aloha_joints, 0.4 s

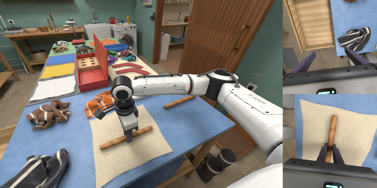R joints 80 31 -86 104 82 -91 -18, 433 -104 818, 0 0 -100, 100 0 0, 23. L joints -22 114 29 103 113 -90 23, 400 418 990, 0 0 -100, 0 -100 0, 128. Torso joints 297. Base. Head -25 38. Camera 148 -36 1279, 71 -33 -62, -42 -91 0
[-0.381, 1.997, 0.504, 1.793, 1.974, -1.567, 0.408, 1.00, 1.395, 0.545, -1.498, 1.806, 1.425, -1.584, -0.315, 0.18, 0.297, 0.000, 0.000, 0.000, -0.435, 0.663]

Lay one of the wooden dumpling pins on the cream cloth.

[-0.381, 1.997, 0.504, 1.793, 1.974, -1.567, 0.408, 1.00, 1.396, 0.545, -1.498, 1.811, 1.420, -1.585, -0.310, 0.36, 0.297, 0.000, 0.000, 0.000, -0.435, 0.663]
